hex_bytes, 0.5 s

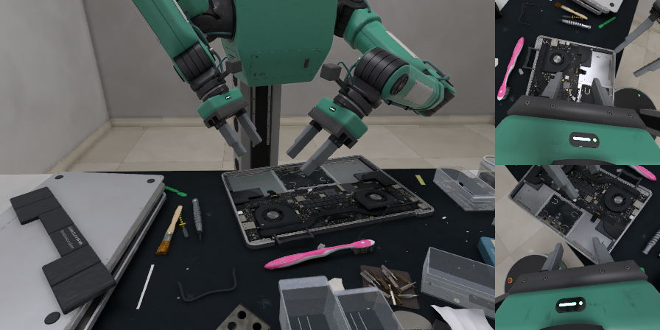R 1 272 609, 55 77 -32, -50 -1 -87, 60. L 100 263 517, -66 74 -17, -26 -1 97, 60. Camera 346, 0 47 88, 100 0 0

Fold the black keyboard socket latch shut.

done
